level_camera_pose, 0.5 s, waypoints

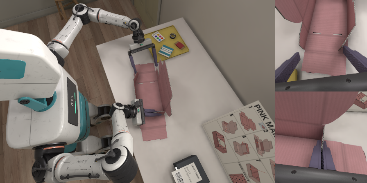R 85 843 208, 81 59 8, 10 0 -99, 3. L 20 827 496, 22 78 -58, -93 -1 -36, 128. Base. Camera 863, -4 93 38, 100 4 0
R521711302581559508510500401003 L505707374522578442407499464128 B500500500

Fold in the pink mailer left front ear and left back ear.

R522715302578562508511500401004 L503706368511576436401500483080
